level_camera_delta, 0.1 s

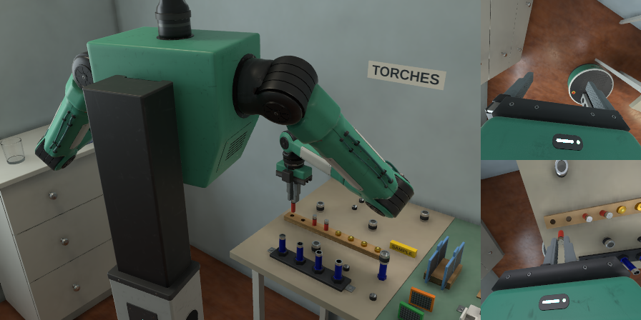R 147 773 1284, 0 100 0, 75 0 -66, 13. L -392 669 1565, 0 100 0, 89 0 -45, 110. Base. Camera 1661, -2 44 90, 100 4 0

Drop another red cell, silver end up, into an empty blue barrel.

R500486449500500500496 L500500500500500500500 B500500500
